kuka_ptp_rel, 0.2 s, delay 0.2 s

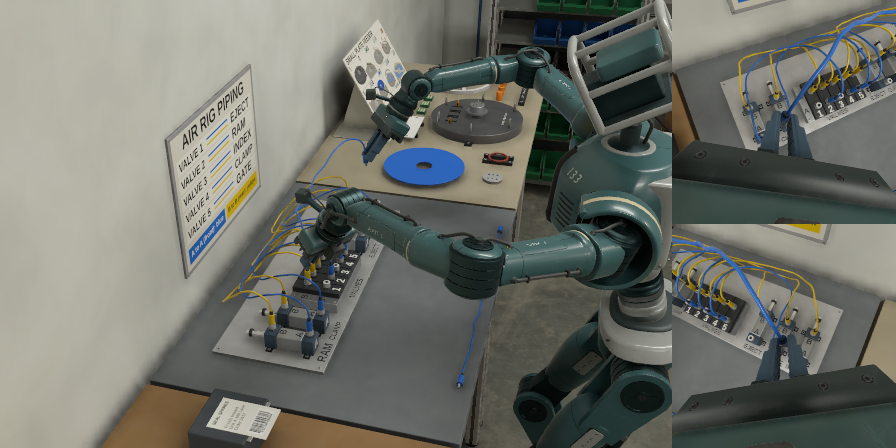R joints 111 50 -110 86 102 -51 -2, 616 -237 217, 49 31 -81, 58 -81 4, 12. L joints 108 48 -108 86 100 -53 0, 617 230 206, 48 -30 -83, -57 -82 -4, 12. Torso joints 413. Base. Camera 146 1530 1129, 26 -81 -52, -96 -29 -2

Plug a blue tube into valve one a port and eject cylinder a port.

R: PTP_REL {A1 -1.50, A2 -2.98, A3 -0.23, A4 2.34, A5 -1.28, A6 2.91, A7 1.55}
R: GRIP(0.4)
L: PTP_REL {A1 0.49, A2 -5.59, A3 -3.01, A4 2.68, A5 -8.12, A6 2.39, A7 15.54}
L: GRIP(0.0)
